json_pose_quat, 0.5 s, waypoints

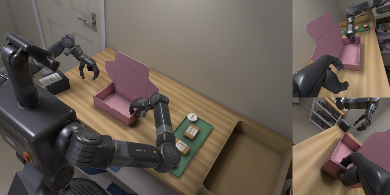R 462 -116 910, 1 9 -100, 0 100 9, 4, tips 16 37 123, 24 55 125, 7 56 124, -10 43 56, -22 42 51. L 442 211 1011, -21 -15 -97, -59 80 0, 44, tips 15 -18 125, 24 -76 125, 6 -77 125, -10 -40 66, -22 -39 59. Base. Camera -250 -589 1893, 62 36 -70, 58 -81 9
{"right": {"position": [0.462, -0.116, 0.910], "rotation": [0.004, 0.001, 0.999, 0.045], "gripper": 0.004, "thumb": [0.016, 0.037, 0.123], "index": [0.024, 0.055, 0.125], "middle": [0.007, 0.056, 0.124], "ring": [-0.010, 0.043, 0.056], "little": [-0.022, 0.042, 0.051]}, "left": {"position": [0.442, 0.211, 1.011], "rotation": [0.124, 0.310, -0.942, 0.039], "gripper": 0.044, "thumb": [0.015, -0.018, 0.125], "index": [0.024, -0.076, 0.125], "middle": [0.006, -0.077, 0.125], "ring": [-0.010, -0.040, 0.066], "little": [-0.022, -0.039, 0.059]}, "base": [0.000, 0.000, 0.000]}

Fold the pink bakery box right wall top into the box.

{"right": {"rotation": [0.003, 0.000, 0.999, 0.045], "gripper": 0.006, "thumb": [0.016, 0.036, 0.123], "index": [0.024, 0.057, 0.125], "middle": [0.007, 0.058, 0.124], "ring": [-0.010, 0.044, 0.056]}, "left": {"position": [0.441, 0.211, 1.011], "thumb": [0.016, -0.017, 0.124], "little": [-0.021, -0.040, 0.060]}}
